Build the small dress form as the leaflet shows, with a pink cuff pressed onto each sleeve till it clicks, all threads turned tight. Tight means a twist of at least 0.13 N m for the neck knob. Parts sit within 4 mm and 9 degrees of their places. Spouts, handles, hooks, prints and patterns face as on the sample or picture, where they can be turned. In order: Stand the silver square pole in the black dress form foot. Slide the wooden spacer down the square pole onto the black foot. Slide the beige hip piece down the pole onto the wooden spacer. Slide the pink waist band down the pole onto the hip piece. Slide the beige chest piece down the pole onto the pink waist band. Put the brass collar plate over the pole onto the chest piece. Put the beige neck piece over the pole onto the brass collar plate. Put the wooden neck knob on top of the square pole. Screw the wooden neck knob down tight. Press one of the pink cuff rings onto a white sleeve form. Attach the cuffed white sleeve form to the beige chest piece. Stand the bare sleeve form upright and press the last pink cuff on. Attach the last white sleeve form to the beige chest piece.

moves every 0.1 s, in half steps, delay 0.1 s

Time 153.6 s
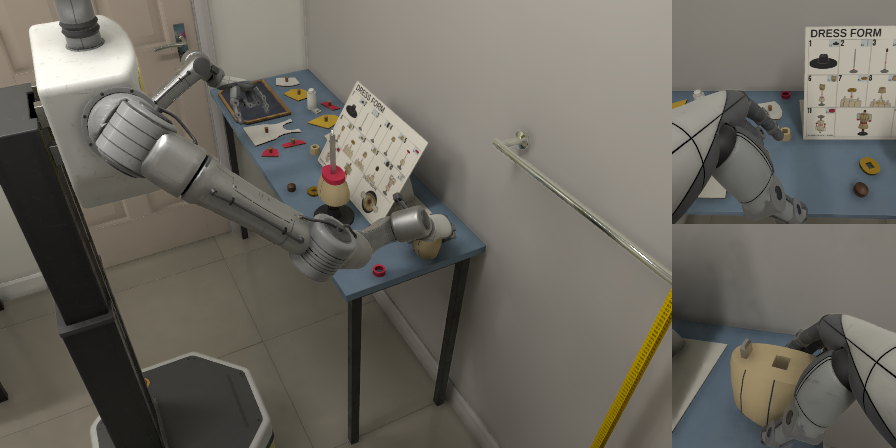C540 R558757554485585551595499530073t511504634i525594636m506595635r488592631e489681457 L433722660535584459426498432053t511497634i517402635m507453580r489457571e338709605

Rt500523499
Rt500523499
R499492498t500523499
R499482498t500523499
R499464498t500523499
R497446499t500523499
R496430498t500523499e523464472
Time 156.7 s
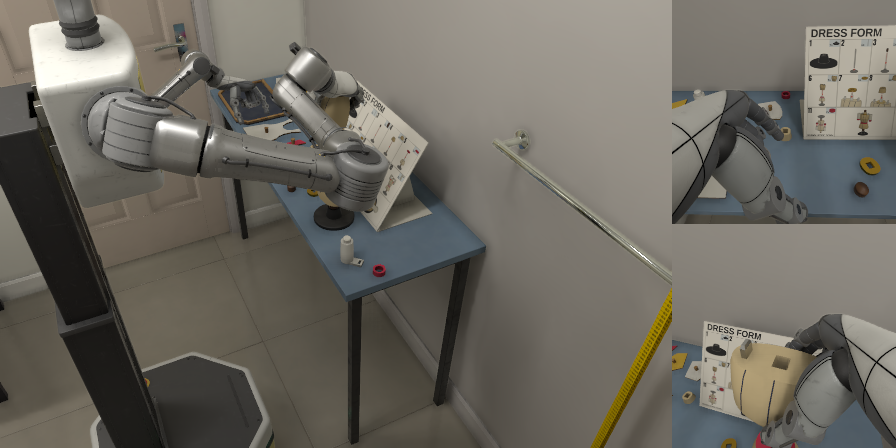C540 R495675591480585548592500539073t511504634i525594635m506595635r489592631e505650472 L433722660535584459426498432053t511497634i517402635m507453580r489457571e338708605

R500510496t499523499
Rt499523499
Rt499523499
Rt499523499
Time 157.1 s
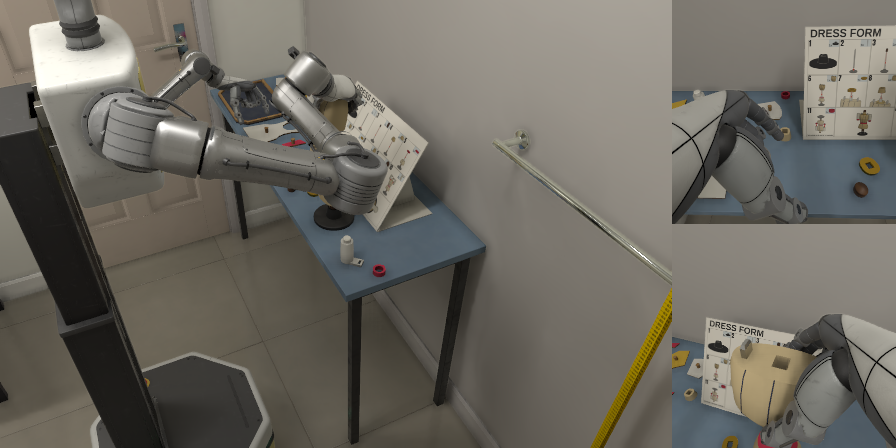C540 R495678591479585548592500540073t511504634i525594635m506595635r489592631e504652472 L433722660535584459426498432053t511497634i517402635m507453580r489457571e338708605

R498502497t499523499
R498510497503500501500t499523499
R495518496t499523499
R496522498t499523499
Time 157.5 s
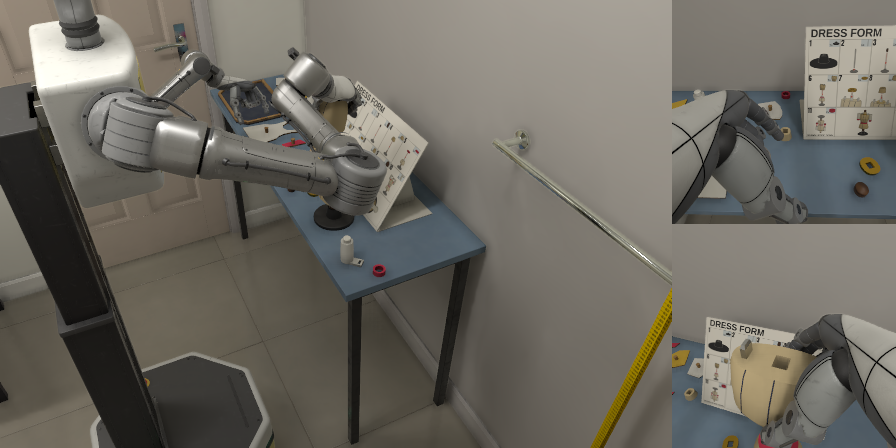C540 R494679592479585549592500540073t511504634i525594635m506595635r489592631e504653471 L433722660535584459426498432053t511497634i517402635m507453580r489457571e338708605

R498522497t498523499
R498520497t498523499r500497500
R498524497t498523499
R498532497t498523499e495514499
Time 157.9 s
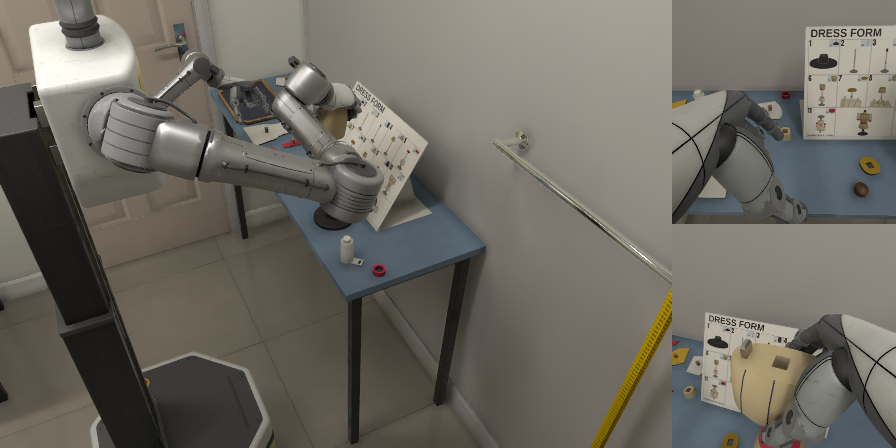C540 R494684592479584549592499540073t511504634i525594635m506595635r489592631e502658470 L433722660535584459426498432053t511497634i517402635m507453580r489457571e338708605

R498546497t498523499
R501568497t498523499m501494500
R499582498500498500500t498523499
R498588497t498523499e475548494
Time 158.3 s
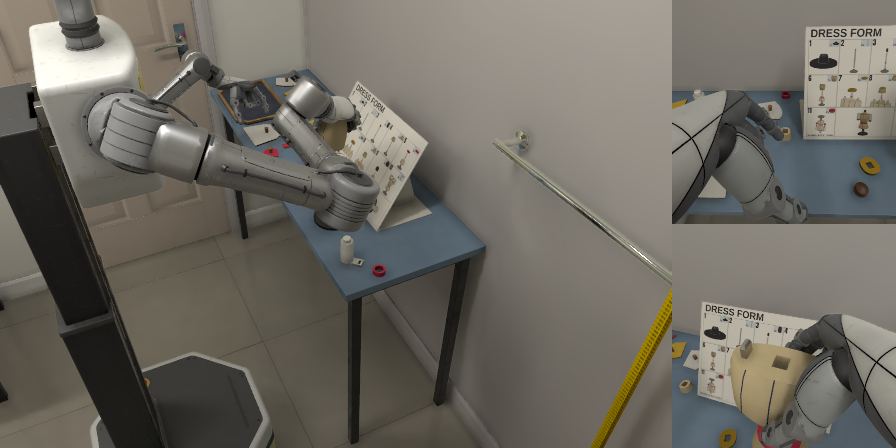C540 R494694592479584549592500540073t511504634i525594635m506595635r489592631e500663470 L433722660535584459426498432053t511497634i517402635m507453580r489457571e338709605

R500580496t498523499m500494499e478540494
R500564496t498523499e480532498
R498546497500500500500t498523499
R498530497t498523499
